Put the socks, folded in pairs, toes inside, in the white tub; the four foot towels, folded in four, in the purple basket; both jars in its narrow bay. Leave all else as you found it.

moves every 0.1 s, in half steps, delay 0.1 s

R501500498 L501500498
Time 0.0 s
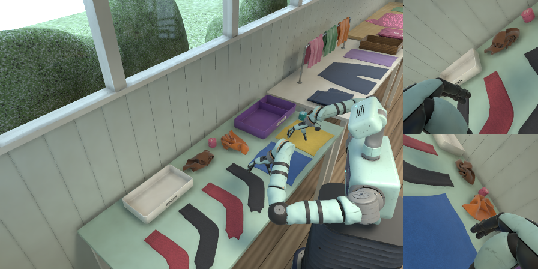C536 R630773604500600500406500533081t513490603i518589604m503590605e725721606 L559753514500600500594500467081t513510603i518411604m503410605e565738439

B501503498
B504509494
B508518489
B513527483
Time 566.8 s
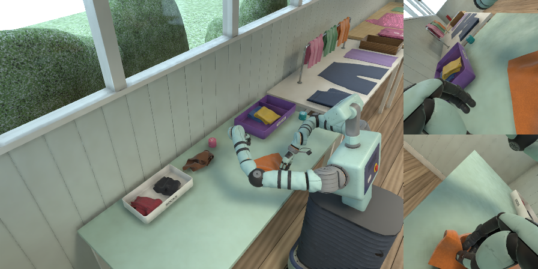C536 R608803568496600497418495444001t517535603i518550605m504547604e670770643 L555779597504600507445508417044t513488604i518432605m503431605e556757508

L558510524500522500500t500501500i500500501m500501500
L557514522500520500500t500501500i500500501
L557516520498518501500t500501500i500499500m500501500
L555516519498518501500i500501499m500501500
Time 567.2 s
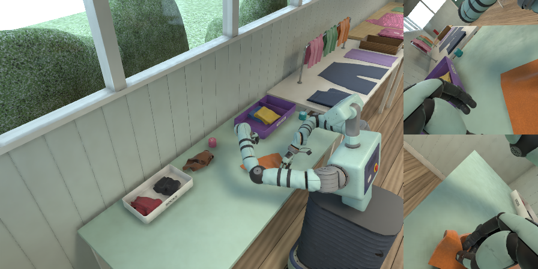C536 R608803568496600497418495444001t517535603i518550605m504547604e670770643 L567782602505600506432507427042t512488604i518433606m503433605e558759515

L554516517500518500500
L554518515500518500500
L552522515500516500500t500499500
L551526514501516502500
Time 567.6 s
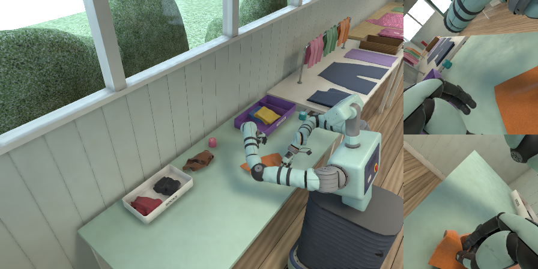C536 R608803568496600497418495444001t517535603i518550605m504547604e670770643 L579786606505600504423507437041t512488604i518434605m503434605e561761521

L551530512501516502500
L550534510500514500500
L550538508500514500500
L549540506500514500500m500501500
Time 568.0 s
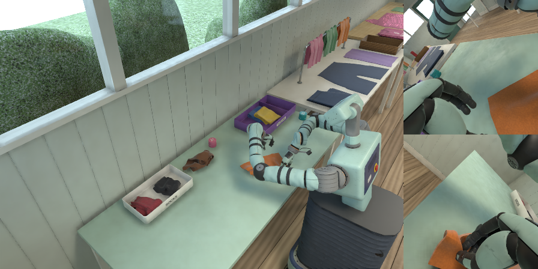C536 R608803568496600497418495444001t517535603i518550605m504547604e670770643 L590793609505600503416506446040t513487604i518434605m503434605e565766526

L547542506500514500500
L547546504500512500500
L542544501501510502500
L525526500501506502500
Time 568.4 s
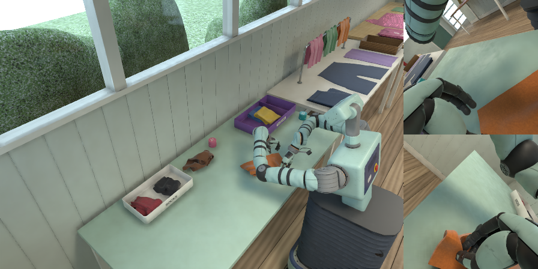C536 R608803568496600497418495444001t517535603i518550605m504547604e670770643 L600803611505600503411506455040t513487604i518434605m503435605e569771530

L510508497
hold
hold
hold
hold
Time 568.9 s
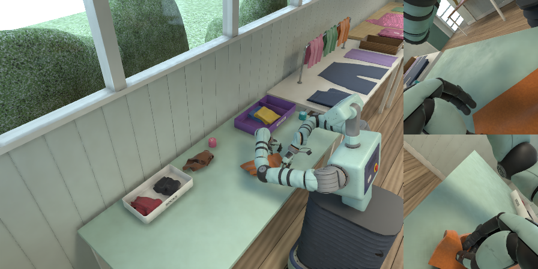C536 R608803568496600497418495444001t517535603i518550605m504547604e670770643 L602805611504600503410505456040t513487604i518434605m503435605e570774531

L502508499
L502516499
L502518499
L504518499
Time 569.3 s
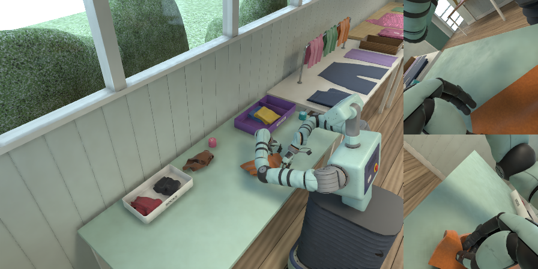C536 R608803568496600497418495444001t517535603i518550605m504547604e670770643 L602807611504600503410505457040t513487604i518434605m503435605e571775531

L504518499
L502518499
L502518499
L504518499
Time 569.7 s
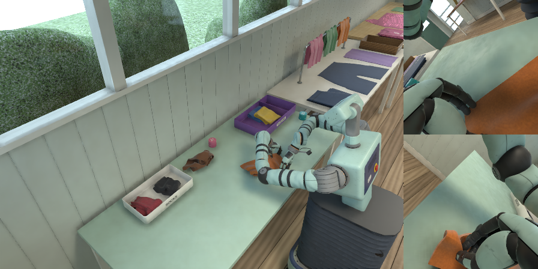C536 R608803568496600497418495444001t517535603i518550605m504547604e670770643 L603812611504600503410505456040t513487604i518434605m503435605e572777531

hold
L502508499
hold
Lt501499500
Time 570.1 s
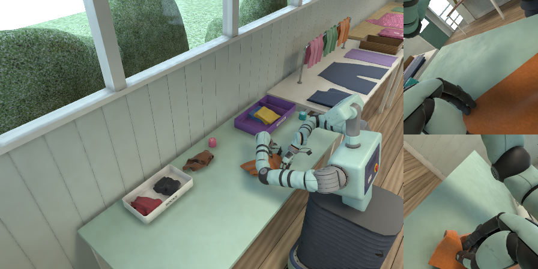C536 R608803568496600497418495444001t517535603i518550605m504547604e670770643 L603812611504600503410505456041t512488604i518434605m503435605e572777531

Lt500497500i500502500m500502500
Lt500495500m500501500
Lt501488499i500507500m500503500
Lt501482497i500510499m500505499
Lt502481496i500511498m500506498
L502508499t501485497i500509498m500507499
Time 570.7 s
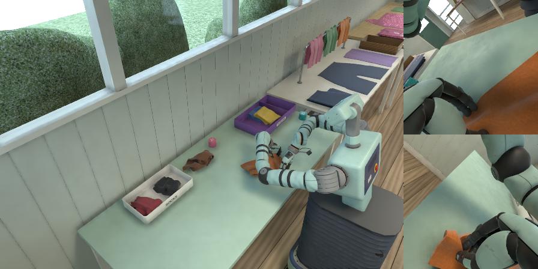C536 R608803568496600497418495444001t517535603i518550605m504547604e670770643 L603813611504600503410505456029t513480604i518440605m503438605e572777531

Lt500494499
Lt500501501i500501500
Lm500501501
Lt500505502i500499501m500500501
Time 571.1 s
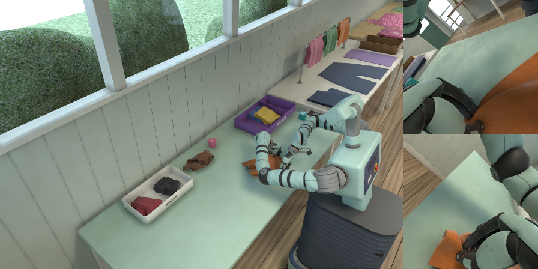C536 R608803568496600497418495444001t517535603i518550605m504547604e670770643 L603813611505600503410505456011t514469602i518447604m503444604e572778531

Lt499509503i500497502m500499502
Lt499502502i500498501m500499501
Lt500496499i500502499m500501500
L499508498t501488497i500508498m500504499
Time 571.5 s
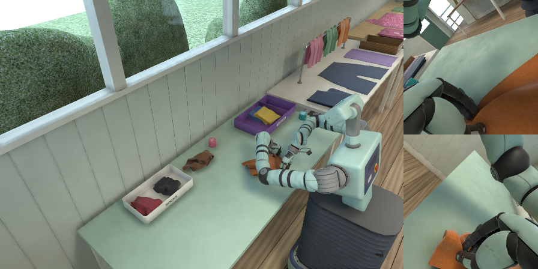C536 R608803568496600497418495444001t517535603i518550605m504547604e670770643 L603813611505600503410505456014t513471603i518445605m503444605e572778531

Lt501487496i499509498m500505499
hold
Lt501492497i499507498m500503500
Lm500503500
Lt502491497i500507498
Lm500503500
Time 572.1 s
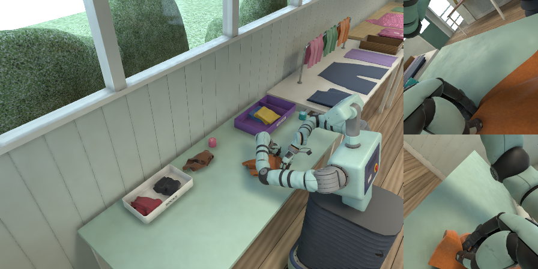C536 R608803568496600497418495444001t517535603i518550605m504547604e670770643 L603813611505600503410505457002t513465602i517450604m503449604e572778531

L499508498
Lt502490496i500508497m500503499
Lm500503499
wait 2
R501496498500504500500 L497496497
R501492498500506500500 L495484497498498501500
R499488498500506500500 L493472498500496500500t501490496
R502484499 L491466498500494500500
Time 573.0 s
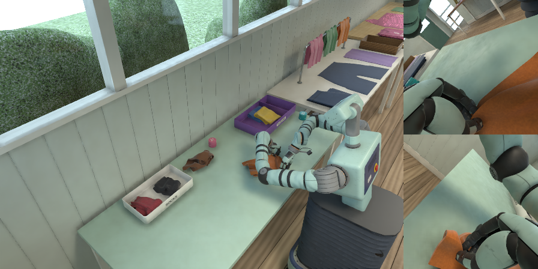C536 R608803568496600497416495446001t517535603i518550605m504547604e670769643 L602811611505600502410505456001t513464602i518450604m503451604e572777531

R502478499501502502500 L487462499500494500500m500502499
R502474499499500502500 L483460498501494498500
R502470501499498502500 L477456500501492498500
R503466503499496502500 L471452499501490498500
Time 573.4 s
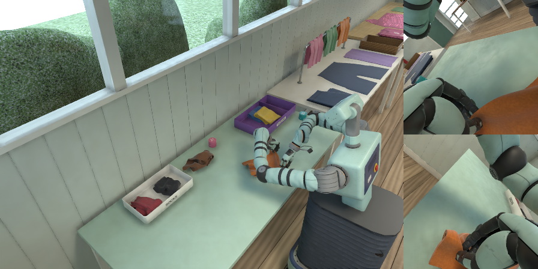C536 R608798568495600497415494447001t517535603i518550605m504547604e669766644 L599803611505600503413506452001t513464602i518450604m503451603e569773530

R503460505497494505500 L467448498503488495500
R504454507495492505500 L461444500504488493500
R504450509495490505500 L457440501504488493500
R504450507496488507500 L457442501505486495500
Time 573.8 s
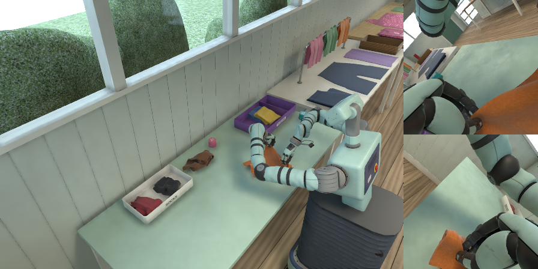C536 R608789570492599494418490444001t517535603i518550605m504547604e671760646 L592791611509599506417510445001t513464602i518450604m503451603e566767528

R503468503497492505500 L475466498
L493490498
hold
R502502499
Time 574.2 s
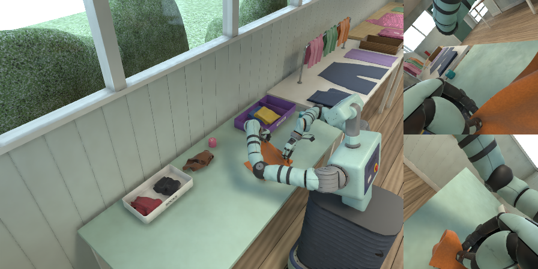C536 R608781571489599492421486440001t517535603i518550605m504547604e673757647 L586783611511599509421514440001t513464602i518450604m503451603e564763526

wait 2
R501502498
hold
R500502500
hold
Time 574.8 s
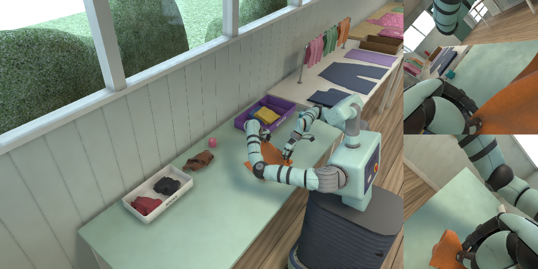C536 R608782571489599491421486440001t517535603i518550605m504547604e673757647 L586783611511599508421514440001t513464602i518450604m503451603e564763526

hold
R501500498
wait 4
R505478503499496502500 L483476498501496498500
R506456507497492503500 L467452498503492495500
